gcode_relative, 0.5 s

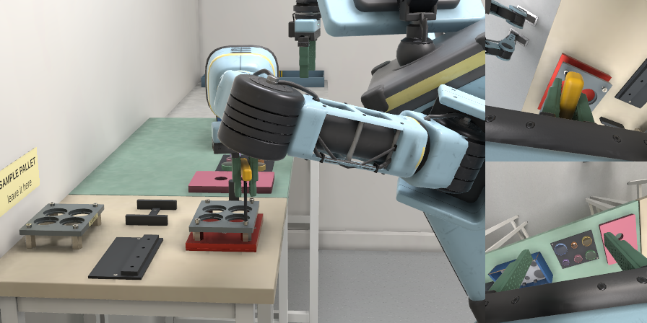R 375 -398 247, 0 0 -100, 0 100 0, 110. L 409 154 112, 0 -1 -100, 95 32 0, 15. Base. Camera 127 1398 511, 22 -94 -26, -98 -22 -2

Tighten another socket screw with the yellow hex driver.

T2 G91 G1 X0.0 Y0.3 Z0.0 A0.3 B-0.3 C-58.4 S0.4
